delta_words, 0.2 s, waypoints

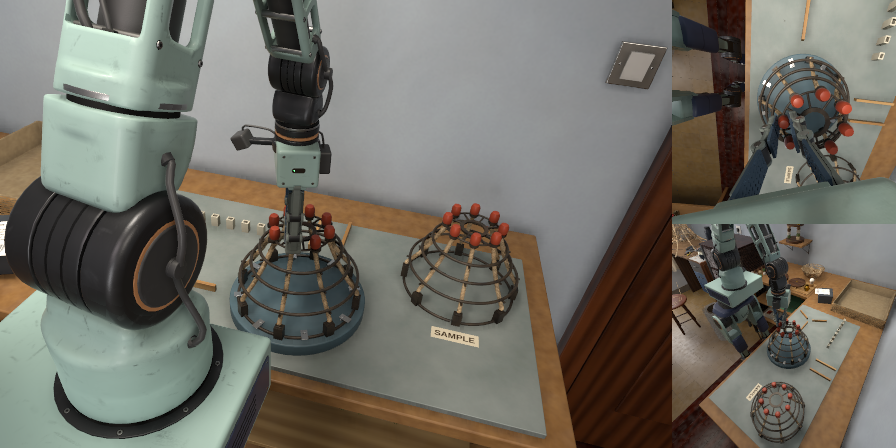R -35 475 633, -1 100 0, -15 0 99, 19. Base. Camera 686, 5 57 82, 100 -8 0

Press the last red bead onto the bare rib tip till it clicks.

R up 3 tipaway 0 open 10 B500500500
